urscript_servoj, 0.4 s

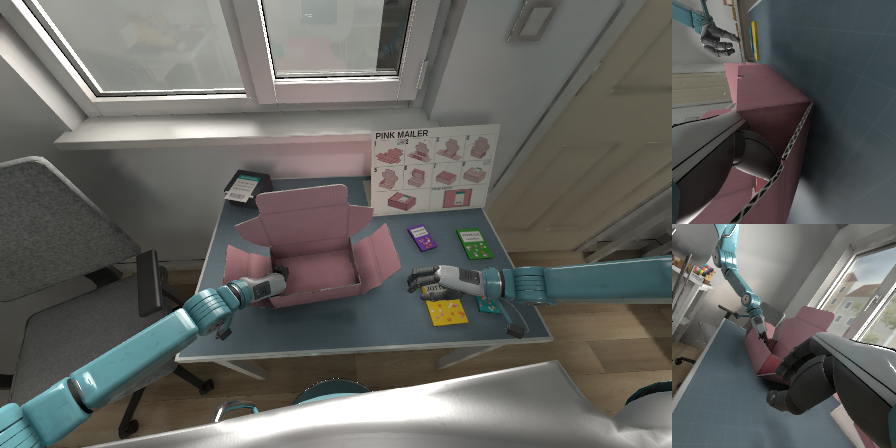R joints 67 70 -124 98 31 39 25, 326 -242 86, 12 54 -83, 46 71 53, 26, tips 15 26 124, 21 67 126, 4 68 125. L joints 22 37 -58 95 20 -16 -45, 459 112 22, 74 0 -67, -1 100 -1, 0, tips 15 -40 124, 22 -51 126, 4 -52 125. Torso joints 326. Base. Camera 133 -12 654, 60 -9 -80, -15 -99 0
servoj([1.1720, 1.2293, -2.1696, 1.7160, 0.5444, 0.6853, 0.4398]) # right
rq_move(185) # right
set_thumb([0.015, 0.026, 0.124]) # right
set_index([0.021, 0.067, 0.126]) # right
set_middle([0.004, 0.068, 0.125]) # right
servoj([0.3852, 0.6523, -1.0178, 1.6610, 0.3547, -0.2774, -0.7909]) # left
rq_move(255) # left
set_thumb([0.015, -0.040, 0.124]) # left
set_index([0.022, -0.051, 0.126]) # left
set_middle([0.004, -0.052, 0.125]) # left
set_torso([0.326])
set_base([0.000, 0.000, 0.0000])

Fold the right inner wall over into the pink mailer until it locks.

servoj([1.2555, 1.0670, -2.1444, 1.4339, 0.4909, 0.7944, 0.6919]) # right
rq_move(184) # right
set_index([0.021, 0.068, 0.125]) # right
servoj([0.3496, 0.6374, -0.9938, 1.6220, 0.3040, -0.2211, -0.8107]) # left
set_thumb([0.018, -0.065, 0.113]) # left
set_index([0.019, -0.033, 0.117]) # left
set_middle([0.004, -0.044, 0.121]) # left
set_torso([0.325])
set_base([0.000, 0.000, 0.0001])
